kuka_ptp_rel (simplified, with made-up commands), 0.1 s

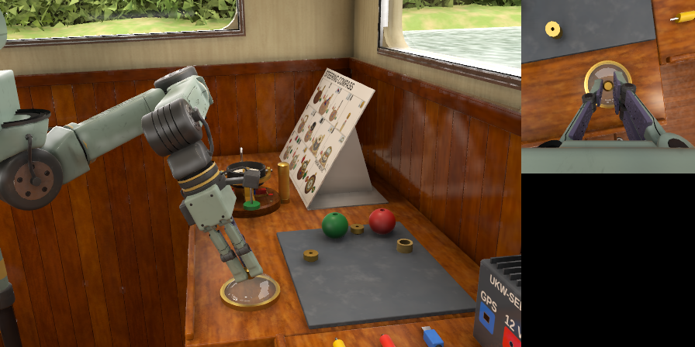R joints -32 104 77 134 94 88 -86, 579 -232 876, 38 -12 -92, -31 -95 0, 17. Torso joints 579. Base. Camera 437 -937 1266, 22 92 -32, 97 -25 -4

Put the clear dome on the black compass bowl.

PTP_REL {A1 -0.03, A2 0.13, A3 -0.32, A4 -0.09, A5 -0.31, A6 0.12, A7 0.11}
GRIP(8.2)
